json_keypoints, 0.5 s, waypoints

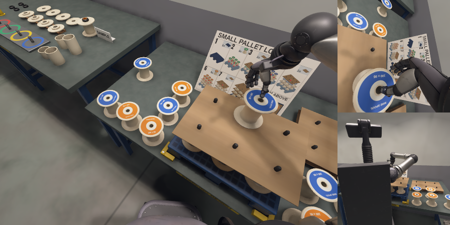R 477 -247 277, -28 -14 -95, 92 24 -30, 51, tips 12 7 104, 18 71 105, 4 71 105, -11 71 102. Base. Camera 122 3 634, 57 4 -82, 7 -100 0
{"arm": {"points": [510.4, -230.6, 391.1, 444.3, -255.5, 287.8, 509.8, -238.3, 266.2], "thumb": [12.5, 7.2, 104.4], "index": [17.8, 70.9, 105.4], "middle": [3.7, 70.8, 105.3], "ring": [-10.8, 71.3, 102.2]}, "base": [0.0, 0.0, 0.000]}

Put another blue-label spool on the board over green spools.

{"arm": {"points": [526.4, -174.6, 435.0, 459.8, -199.6, 332.1, 524.8, -182.4, 310.2], "thumb": [12.3, 7.6, 104.4], "index": [17.7, 71.0, 105.3], "ring": [-10.7, 70.7, 102.3]}, "base": [-0.1, 0.8, 0.000]}
